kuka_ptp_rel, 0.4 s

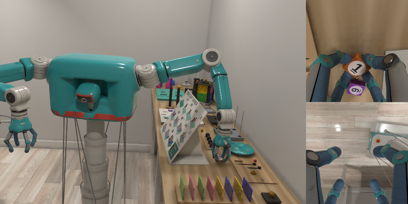R joints 71 55 -69 114 -96 87 111, 410 -195 127, 0 0 -100, -78 62 0, 67, tips 0 -40 123, 41 0 123, 0 40 123, -40 0 123. L joints 65 118 -120 104 -72 37 -56, 173 650 31, 0 -1 -100, 76 -65 0, 27, tips 0 21 123, 21 0 123, 0 -20 123, -20 0 123. Torso joints 471. Base. Camera 1431 373 665, -96 -5 -29, -7 100 6

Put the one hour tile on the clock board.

R: PTP_REL {A1 0.14, A2 -0.11, A3 0.03, A4 -0.17, A5 0.12, A6 0.12, A7 -0.03}
R: GRIP(67.0)
L: PTP_REL {A1 5.08, A2 9.54, A3 15.06, A4 1.05, A5 1.07, A6 21.62, A7 18.18}
L: GRIP(12.4)
SET_torso({t1 -0.9})
